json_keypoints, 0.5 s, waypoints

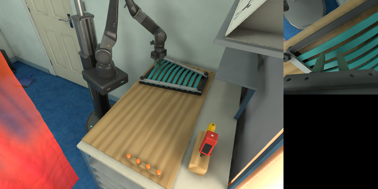R 343 272 97, 0 1 -100, 13 99 1, 31. Base. Camera 1010 -538 745, -53 52 -67, 69 72 1
{"arm": {"points": [342.2, 270.7, 217.1, 339.5, 246.9, 96.8, 345.8, 297.3, 97.3]}, "base": [0.0, 0.0, 0.000]}

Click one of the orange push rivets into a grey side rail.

{"arm": {"points": [448.4, 101.0, 220.0, 437.1, 79.0, 99.8, 460.6, 124.0, 100.1]}, "base": [0.0, -0.1, 0.000]}
